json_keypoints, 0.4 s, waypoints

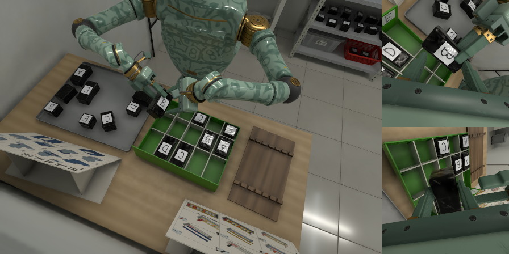R 489 -14 199, 0 71 -70, 0 70 71, 46. L 520 49 237, 0 -70 -72, -85 -37 36, 68. Base. Camera 937 265 880, -47 -15 -87, -37 93 4
{"right": {"points": [489.3, -98.7, 284.1, 488.7, -36.7, 176.2, 488.9, 9.6, 222.8]}, "left": {"points": [519.9, 132.3, 323.2, 482.3, 32.3, 253.0, 557.2, 64.9, 221.2]}, "base": [0.0, 0.0, 0.000]}

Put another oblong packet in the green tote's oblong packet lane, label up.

{"right": {"points": [489.1, -98.9, 284.3, 488.7, -35.7, 177.5, 488.8, 8.5, 222.1]}, "left": {"points": [520.5, 131.8, 323.5, 476.8, 52.2, 233.6, 563.8, 44.2, 241.1]}}
